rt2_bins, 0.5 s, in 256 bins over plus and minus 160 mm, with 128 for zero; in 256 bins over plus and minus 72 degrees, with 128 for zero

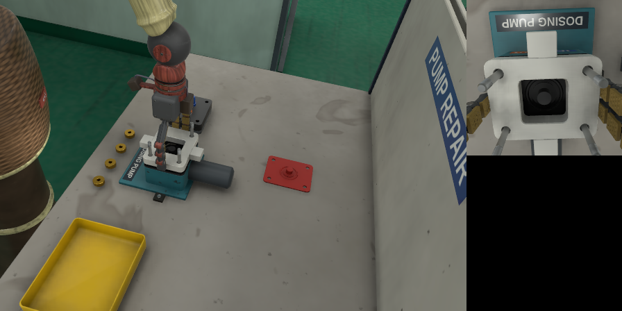R 528 -185 86, 0 0 -100, 36 93 0, 123. Camera 525 -852 737, 16 69 -71, 99 -13 10

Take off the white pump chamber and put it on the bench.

0 128 124 185 128 128 128 43
